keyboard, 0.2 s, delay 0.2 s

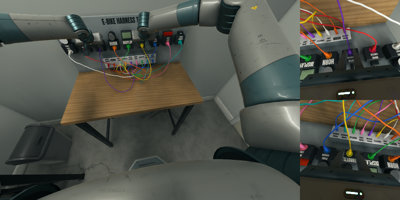R -55 347 735, -13 71 70, -98 0 -18, 45. L -345 344 684, -13 70 70, -98 0 -18, 22. Base. Camera 556, 0 81 59, 100 0 0

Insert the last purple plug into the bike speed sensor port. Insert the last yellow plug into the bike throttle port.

R> d3 r9 s12 L> f1 s1
